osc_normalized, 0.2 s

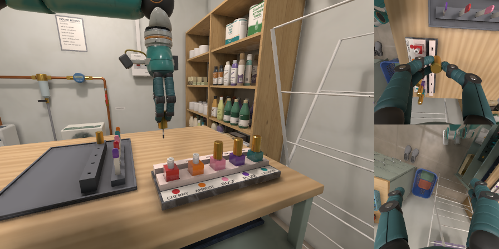R 329 -270 377, 0 0 -100, 0 100 0, 126, tips 0 -75 146, 12 74 147, -12 74 147. L 395 377 167, 0 -1 -100, 39 92 -1, 12, tips 0 16 145, 12 -13 147, -12 -13 146. Base. Head 45 14. Camera 174 67 238, 68 69 -25, 71 -70 0

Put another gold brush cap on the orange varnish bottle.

[0.000, 0.000, 0.000, 0.000, 0.000, 0.000, -1.00, 0.000, 0.000, 0.000, 0.000, 0.000, 0.000, 0.000, 0.000, 0.000, 0.103, -0.266, -0.005, -0.013, -0.003, 0.403, 1.00, 0.000, 0.000, 0.000, 0.000, 0.000, 0.000, 0.000, 0.000, 0.000, 0.000, 0.000, 0.000, 0.000, 0.000]
